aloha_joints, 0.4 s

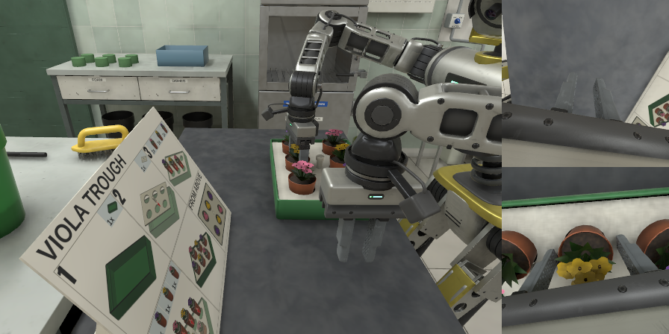R joints 110 29 -119 102 -76 68 64, 436 -116 66, 0 0 -100, 2 -100 0, 84. L joints 114 57 -110 92 -77 89 -64, 469 320 151, 0 0 -100, 99 -12 0, 25. Torso joints 390. Base. Camera 658 640 466, -11 -87 -47, -99 12 1
[1.981, 0.989, -1.924, 1.607, -1.351, 1.562, -1.117, 0.23, 1.922, 0.509, -2.084, 1.775, -1.319, 1.193, 1.112, 0.77, 0.390, 0.000, 0.000, 0.000]

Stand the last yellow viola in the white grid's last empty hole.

[1.983, 0.988, -1.923, 1.605, -1.349, 1.565, -1.118, 0.23, 2.033, 0.536, -2.041, 1.774, -1.213, 1.292, 1.068, 0.77, 0.389, 0.000, 0.000, 0.000]
